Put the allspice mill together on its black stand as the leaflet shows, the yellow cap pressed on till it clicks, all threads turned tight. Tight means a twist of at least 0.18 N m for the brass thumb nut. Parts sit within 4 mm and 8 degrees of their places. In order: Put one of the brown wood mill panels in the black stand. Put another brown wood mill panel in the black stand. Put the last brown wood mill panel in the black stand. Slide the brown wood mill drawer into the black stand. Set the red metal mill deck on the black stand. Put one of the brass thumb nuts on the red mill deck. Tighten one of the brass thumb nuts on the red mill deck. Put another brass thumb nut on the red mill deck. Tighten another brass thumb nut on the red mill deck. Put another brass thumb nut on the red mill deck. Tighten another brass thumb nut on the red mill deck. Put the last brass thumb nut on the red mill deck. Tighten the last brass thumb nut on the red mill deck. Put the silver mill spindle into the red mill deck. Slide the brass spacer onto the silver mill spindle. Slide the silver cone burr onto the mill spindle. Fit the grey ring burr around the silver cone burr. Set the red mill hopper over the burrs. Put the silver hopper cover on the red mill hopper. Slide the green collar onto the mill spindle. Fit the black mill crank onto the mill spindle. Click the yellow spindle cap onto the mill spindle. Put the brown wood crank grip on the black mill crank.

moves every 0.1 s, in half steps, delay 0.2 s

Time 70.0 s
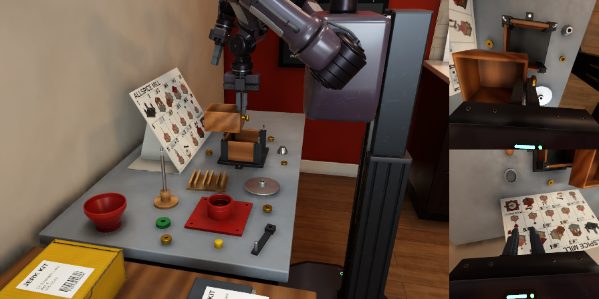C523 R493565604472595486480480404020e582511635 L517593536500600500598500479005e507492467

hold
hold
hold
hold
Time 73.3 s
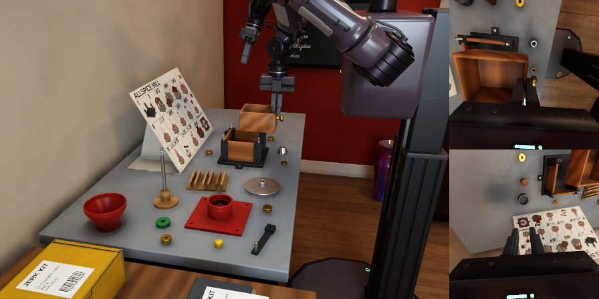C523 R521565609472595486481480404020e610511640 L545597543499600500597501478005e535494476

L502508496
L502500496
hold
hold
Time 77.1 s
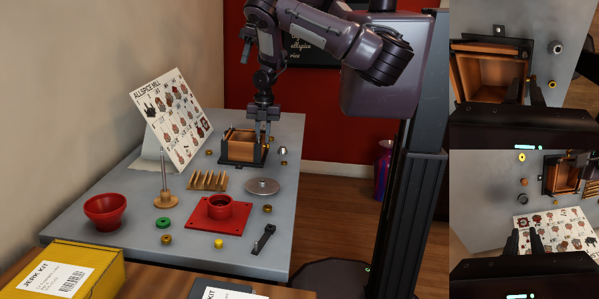C523 R521565609472595486481480404020e610511640 L535620546499600499597501477020e529508485

L484436456500500500540
L471460426500502500540
L462480404502502499540
L458488394502500499537
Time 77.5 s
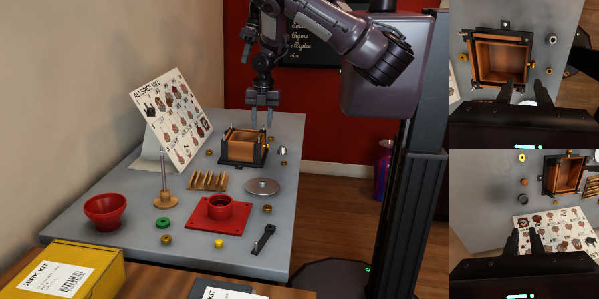C523 R521565610472595486481480404020e610511640 L532605537499600499597501476053e532497472

L458494390e506488407
L458498390e512492413
L459500391498502501500e507514404
L459502391e502544393
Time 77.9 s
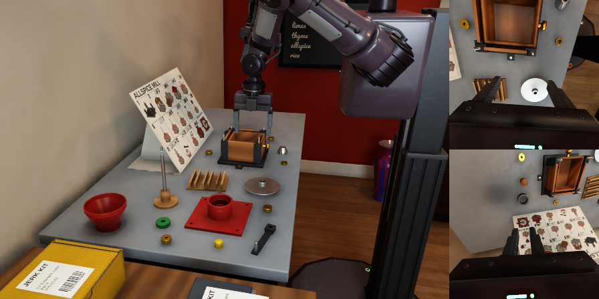C523 R521565609472595486481480404020e610511640 L523604517500600500597501476090e532495455

L458504390499502498500e505558391
L457504388e519546401
L458504390e527544410
L459506391e532542422
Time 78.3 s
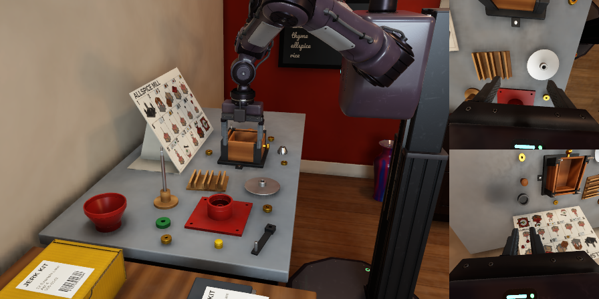C523 R521565609472595486481480404020e611511640 L514605493500600500597500474090e534502431

L461512395e534532437
L462516404500502500500e530524453
L467522419e521524466
L475530436e511538472
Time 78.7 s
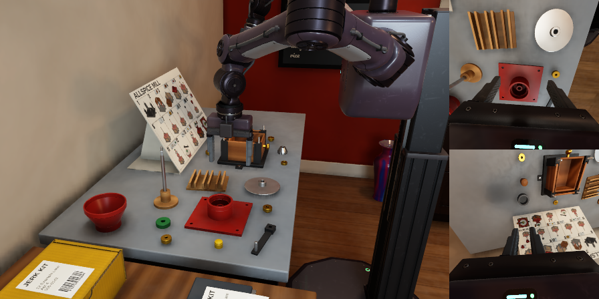C523 R521565609472595486481480404020e611511640 L504607470500600500597500474090e542511413

L483540449
L486546462
L492540479e493528497
L500530493e493526500
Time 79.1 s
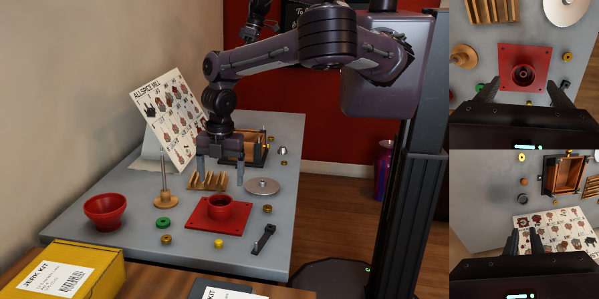C523 R521565609472595486481480404020e611511640 L499615457501600501596500473090e546518406

L502516499
hold
hold
hold
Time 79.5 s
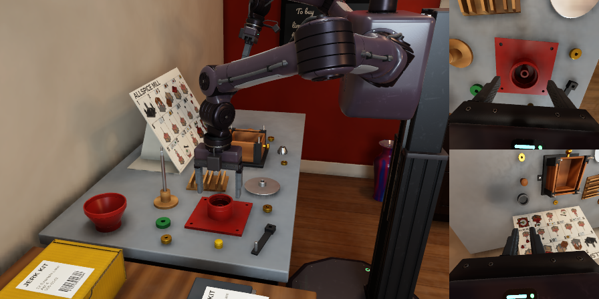C523 R521565609472595486481480404020e611511640 L498620455500600500596500474090e545522405

hold
L503498501
hold
L503498501
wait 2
L504516502
L505534504
L504544502498498501500e485528507
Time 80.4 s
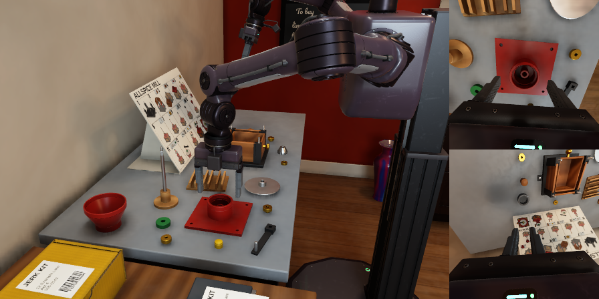C523 R521565609472595486481480404020e611511640 L498620455500600500596500474090e545522405

L502544499
L503538498
L502526499
L502512499e495510503
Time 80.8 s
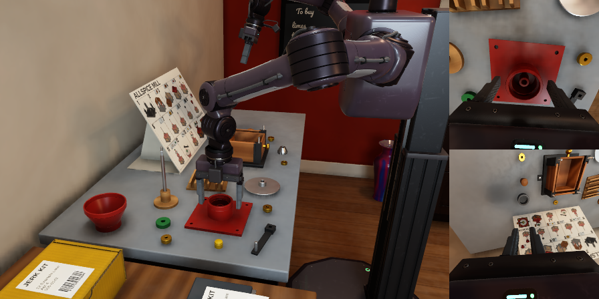C523 R521565609472595486481480404020e611511640 L499630455500600499597500474090e543527406

Le497510502
hold
L502498499500500500460
L502498499500500500460
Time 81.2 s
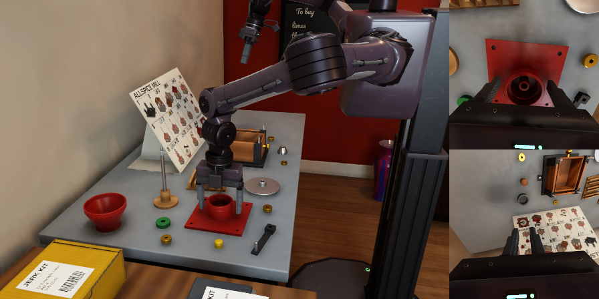C523 R521565609472595486481480404020e611511640 L499633456500600500597500474090e542529406

L503498501500500500460
hold
L502500499500500500460
L502500499500500500460
L502500499500500500490
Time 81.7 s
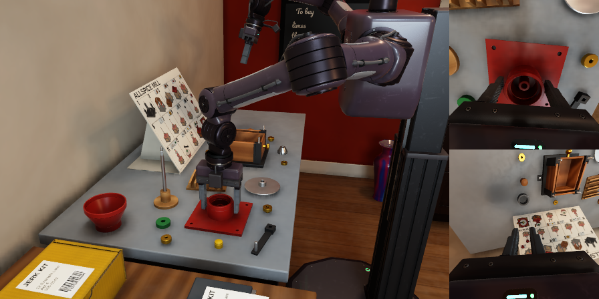C523 R521565609472595486481480404020e611511640 L499633456500600500597500474070e542529406

L502500499500500500490
L502500499500500500490
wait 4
L501482502
L502462508500494500500
L506440529501476502500
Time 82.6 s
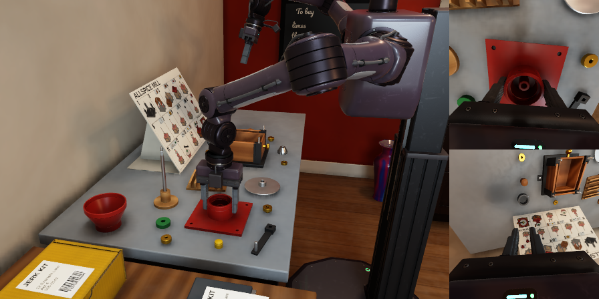C523 R521565609472595486481480404020e611511640 L499633456500600499597500474068e542529406

L514426553501456502500
L517424574500440500500
L519428587500428500500e466468544
L521434595500422500500e463454558
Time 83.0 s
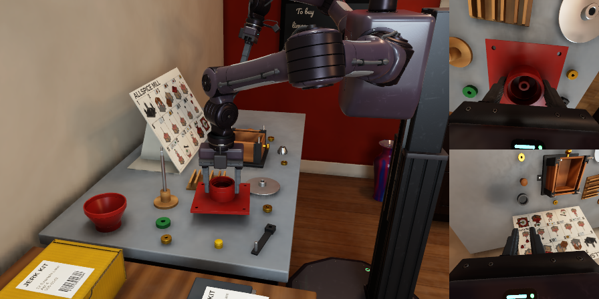C523 R521565609472595486481480404020e611511640 L500620463500600500600500498068e542526407

L519436596501420502500e466440570
L521440595501420502500e470444573
L524444593500420500500e474446580
L524450589500424500500e480446583
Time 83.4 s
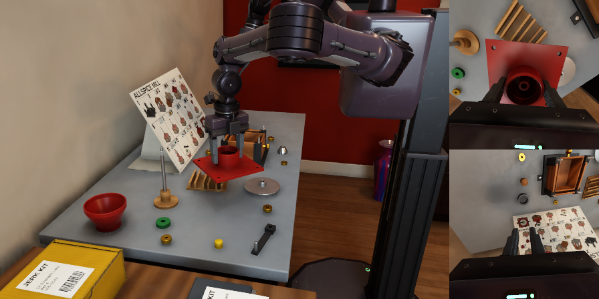C523 R521565609472595486481480404020e611511640 L504607484500600500584500555068e535517418

L518458583500428500500e482462574
L515476570500436500500e483482564
L512494558501448502500e488486557
L508510532501470502500e491494539
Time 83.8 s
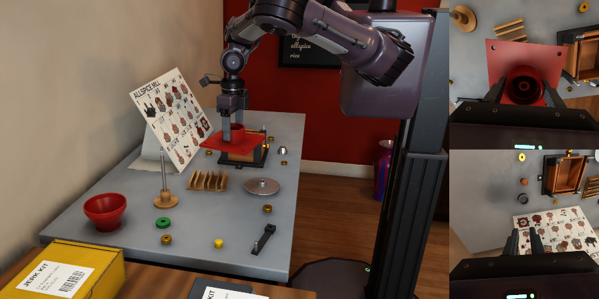C523 R521565609472595486481480404020e611511640 L509598504500600499542500591068e530506434

L504516510e493504519
L502510496502498499500e496506505
hold
L502496496
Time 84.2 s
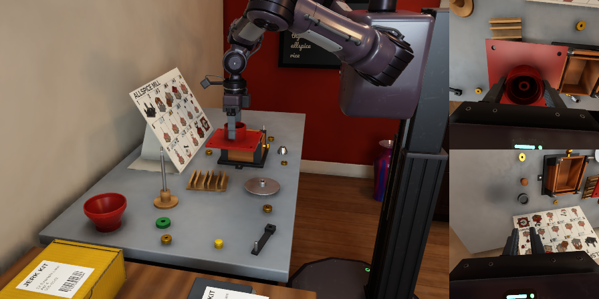C523 R521565609472595486481480404020e611511640 L510601510500600500524500597068e528505442

hold
hold
hold
hold
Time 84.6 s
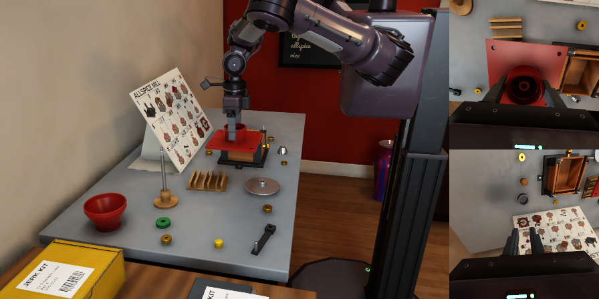C523 R521565609472595486481480404020e611511640 L510601510500600500523500597068e528505442

L502494496
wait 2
L506496517
L512496542
L519494568
